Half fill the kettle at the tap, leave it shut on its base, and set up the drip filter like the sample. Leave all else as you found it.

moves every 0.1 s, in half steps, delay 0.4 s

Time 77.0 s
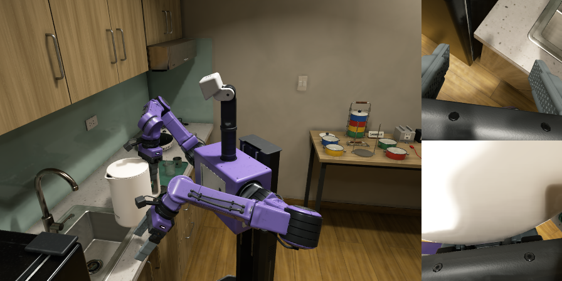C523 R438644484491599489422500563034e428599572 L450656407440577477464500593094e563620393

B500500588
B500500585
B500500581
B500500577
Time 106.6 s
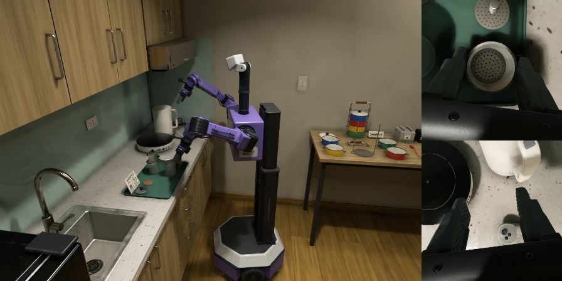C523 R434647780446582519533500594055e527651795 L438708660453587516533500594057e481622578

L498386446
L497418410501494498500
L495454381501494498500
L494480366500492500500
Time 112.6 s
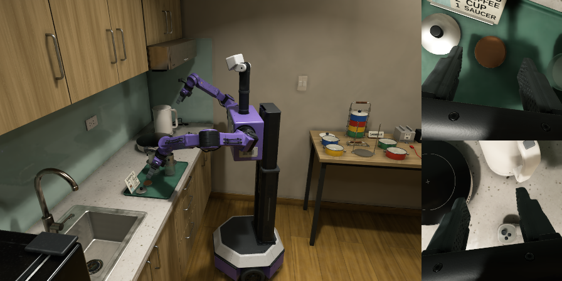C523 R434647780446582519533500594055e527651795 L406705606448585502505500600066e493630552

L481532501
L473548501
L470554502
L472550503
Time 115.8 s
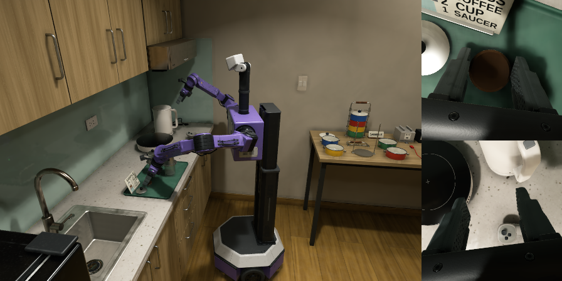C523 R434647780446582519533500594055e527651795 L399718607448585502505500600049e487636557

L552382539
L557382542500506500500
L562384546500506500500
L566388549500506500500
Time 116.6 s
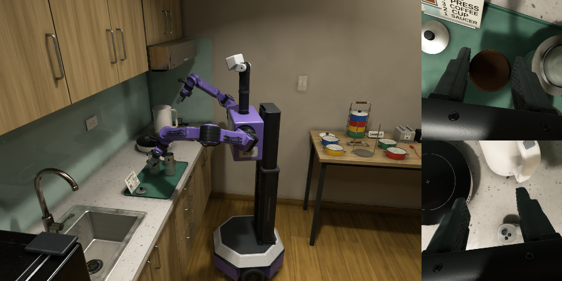C523 R434647780446582519533500594055e527651795 L409688615447585504508500600049e496621554

L592506568500508500500
L566522555500506500500
L542528538
L519522522501504498500
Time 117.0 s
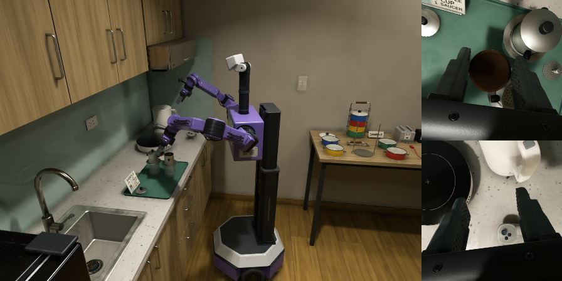C523 R434647780446582519533500594055e527651795 L424677625448585507513500599049e501615554

hold
hold
hold
hold
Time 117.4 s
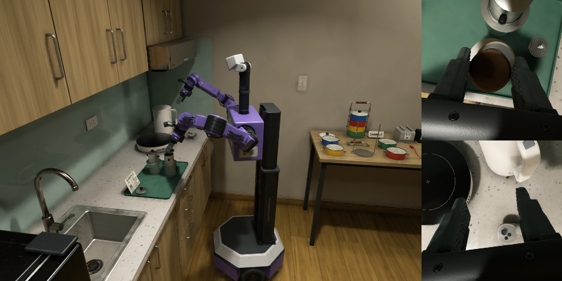C523 R434647780446582519533500594055e527651795 L432680632448585508515500599049e500614556

hold
hold
hold
L485506502
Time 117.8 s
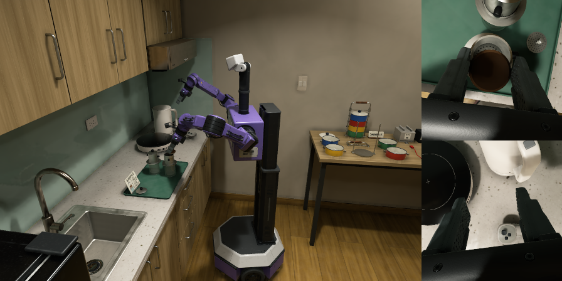C523 R434647780446582519533500594055e527651795 L433681633448585509516500599049e500614556

L472510505
L470516504
L476518504
L487518501
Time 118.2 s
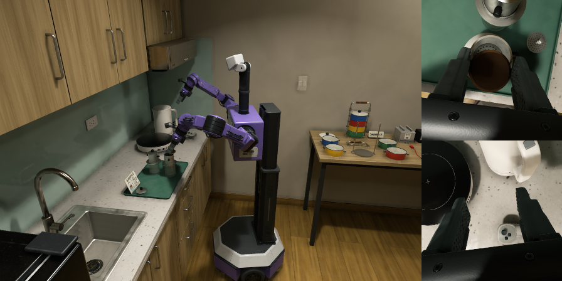C523 R434647780446582519533500594055e527651795 L433681633448585509516500599049e499614556

L496518501
hold
hold
hold
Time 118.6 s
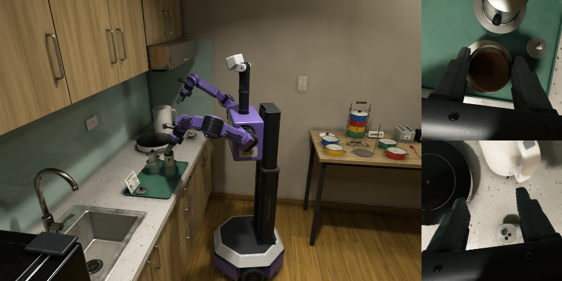C523 R434647780446582519533500594055e527651795 L429683634448585508516500599049e497616558

hold
hold
hold
hold
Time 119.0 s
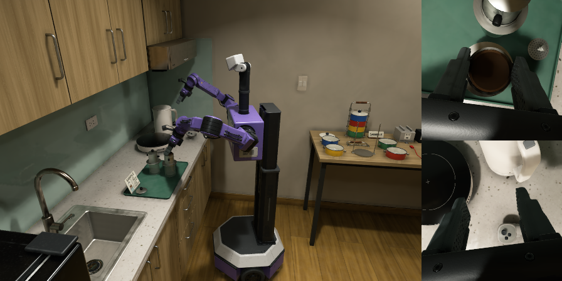C523 R434647780446582519533500594055e527651795 L428685634448585508516500599049e496616558

hold
hold
hold
L500500500500500500510
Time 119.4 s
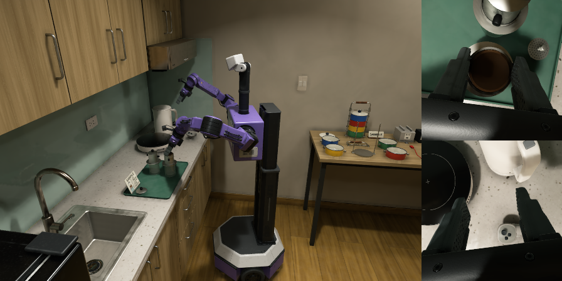C523 R434647780446582519533500594055e527651795 L428685634448585509516500599049e496616558

L500500500500500500509
hold
hold
L500486500
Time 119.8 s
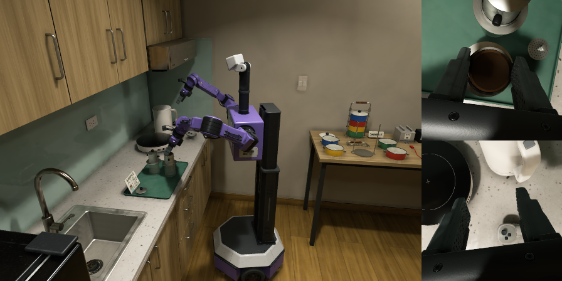C523 R434647780446582519533500594055e527651795 L428685634448585509516500599049e496616558

L499462504499500498500
L493448519496506491500
L486454544493512480500
L482476568490520468500
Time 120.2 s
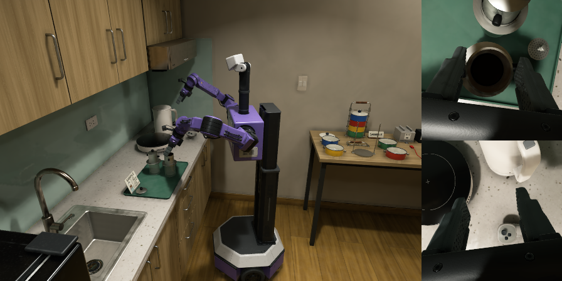C523 R434647780446582519533500594055e527651795 L428685634448585508516500599058e496616558

L477502585486524459500
L477532595485528455500
L476562597486528453500
L479588594485528455500
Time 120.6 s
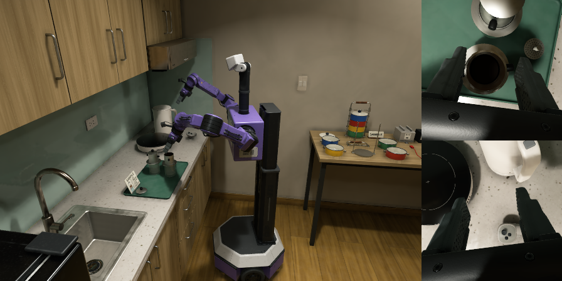C523 R434647780446582519533500594055e527651795 L427678638455589508521501598058e494613563

L479604586487526457500
L482604576489522464500
L483594562491518471500
L489570543495514480500
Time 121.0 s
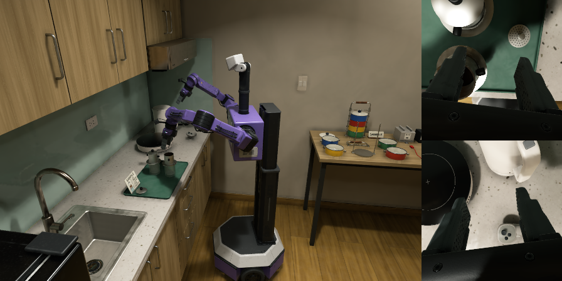C523 R434647780446582519533500594055e527651795 L423685652480598505535503594058e482617582

L494542523497508489500
L497518510
hold
hold
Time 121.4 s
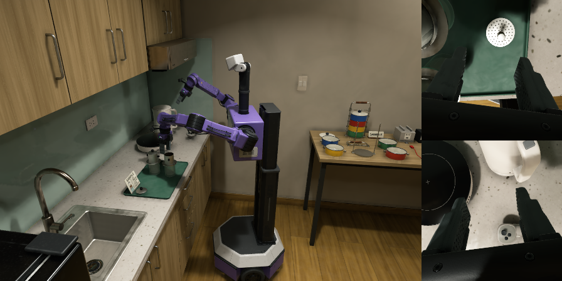C523 R434647780446582519533500594055e527651795 L421700663498600501545500589058e475628599

hold
hold
hold
hold
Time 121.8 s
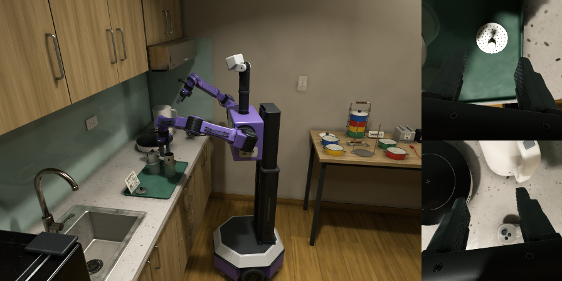C523 R434647780446582519533500594055e527651795 L420702664500600500546500589058e474630602

hold
hold
hold
L500520500500500500472
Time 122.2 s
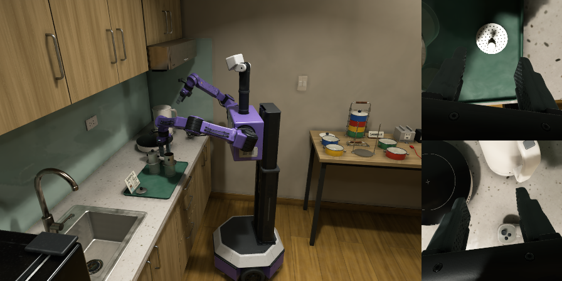C523 R434647780446582519533500594055e527651795 L420702664500600500546500589058e474630602

L500538500
L502560499
L502568501
L502568501
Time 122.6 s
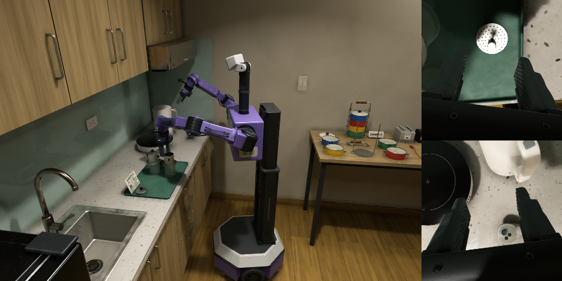C523 R434647780446582519533500594055e527651795 L420702664500600500546500589056e474630602

L502562501
L500542500
L501524498
hold
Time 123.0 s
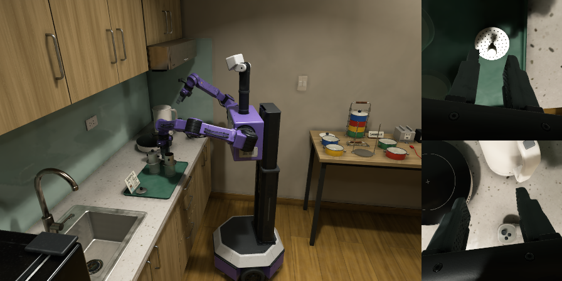C523 R434647780446582519533500594055e527651795 L420711664500600500546500589030e473635602

hold
hold
hold
hold
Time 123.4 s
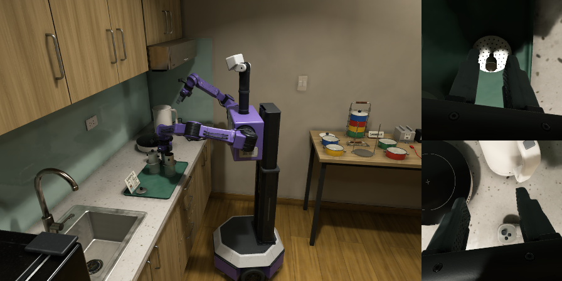C523 R434647780446582519533500594055e527651795 L420717664500600500546500589030e472638602

hold
L500500500
hold
hold
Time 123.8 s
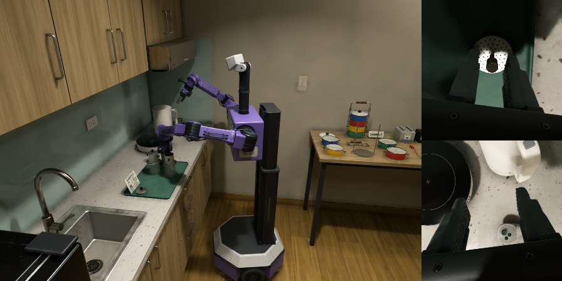C523 R434647780446582519533500594055e527651795 L420717664500600500546500589030e472638602

hold
hold
L500500500500500500494
hold
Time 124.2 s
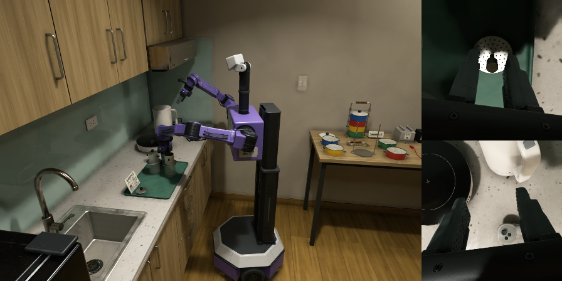C523 R434647780446582519533500594055e527651795 L420717664500600500546500589030e472638602

L500500500500500500494
hold
L500500500500500500494
hold
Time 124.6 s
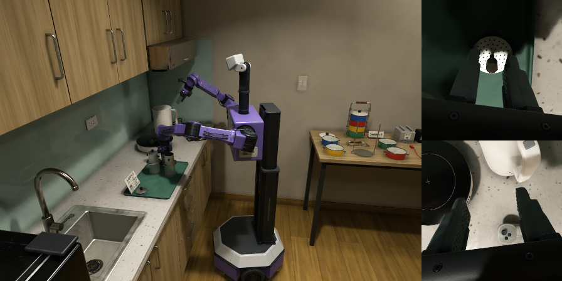C523 R434647780446582519533500594055e527651795 L420717664500600500546500589024e472638602

L500500500500500500496
hold
L500488500500500500496
L501466498
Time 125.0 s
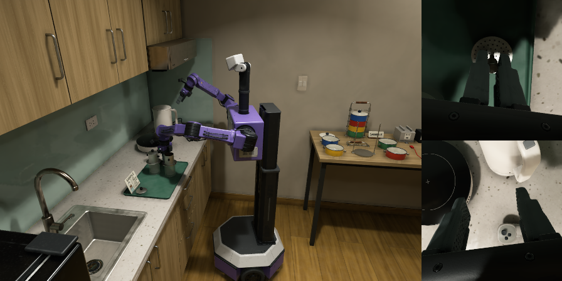C523 R434647780446582519533500594055e527651795 L420717664500600500546500589013e472638603

L503436497
L505408491501500502500
L508386486
L512374478501500504500
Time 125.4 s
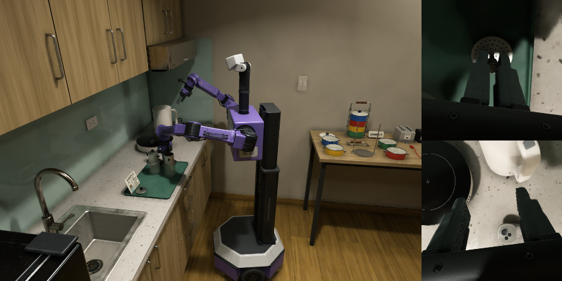C523 R434647780446582519533500594055e527651795 L420716664500600500546500589012e472637602

L514368473501498504500
L517368467503498505500e536422460
L524378455504498507500
L534396435506496510500
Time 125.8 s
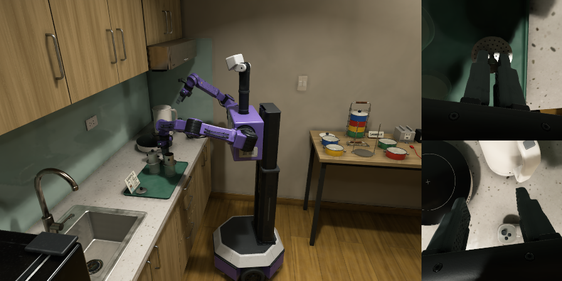C523 R434647780446582519533500594055e527651795 L421703663499600501546500589012e475629599

L544424412508496515500
L553452396509494519500
L555476386509494519500
L555490386509494519500
